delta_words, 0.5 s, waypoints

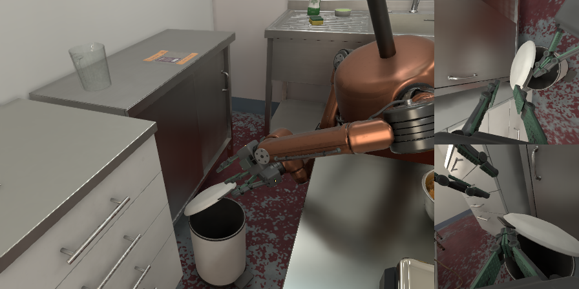R 27 809 861, -88 25 -40, -40 5 91, 0. L -8 687 833, -62 70 35, 53 70 -48, 39. Camera 1316, -3 56 83, 100 6 0

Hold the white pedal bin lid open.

R left 28 up 43 away 30 open 1 L left 22 down 39 away 15 cw 1 tipleft 1
